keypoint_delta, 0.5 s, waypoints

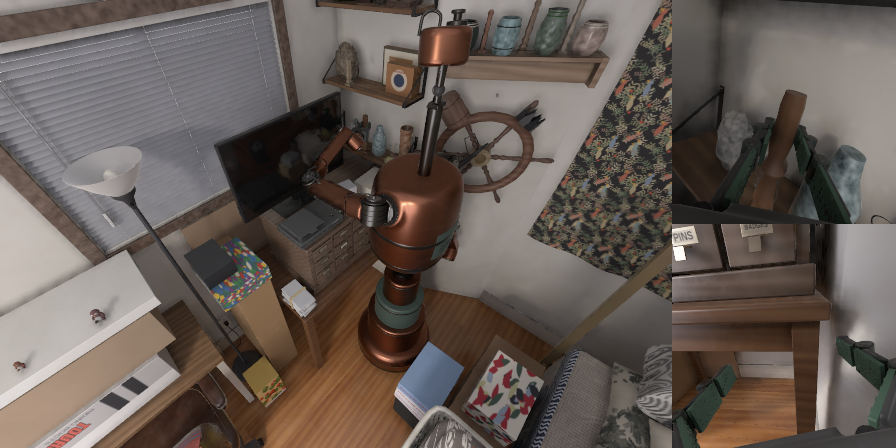R 440 1549 1372, -79 15 59, 57 -19 80, 138. L 126 805 1656, 27 10 96, 96 0 -27, 32. Camera 2256, -4 70 71, 100 6 0

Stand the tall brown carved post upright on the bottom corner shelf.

R500500500 L500502499469501509530501492
